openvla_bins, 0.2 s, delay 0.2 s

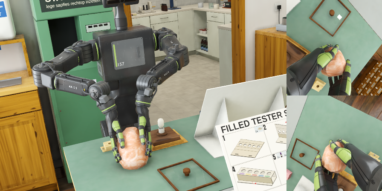R -34 161 1311, 90 43 12, -43 90 -4, 41, tips 66 90 85, 35 139 101, 7 154 101, -25 141 101, -46 103 100. L -59 163 1303, -74 67 -9, -66 -74 -8, 39, tips 64 -91 85, 37 -135 105, 5 -154 101, -25 -144 98, -48 -106 98. Base. Camera 676, -10 -94 -32

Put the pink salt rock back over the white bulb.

128 123 126 128 128 128 62 127 129 128 128 128 128 128 128 128 128 128 128 128 128 128 127 123 126 128 128 128 57 128 128 128 128 128 128 128 128 128 128 128 128 128 128 128 128 128 128
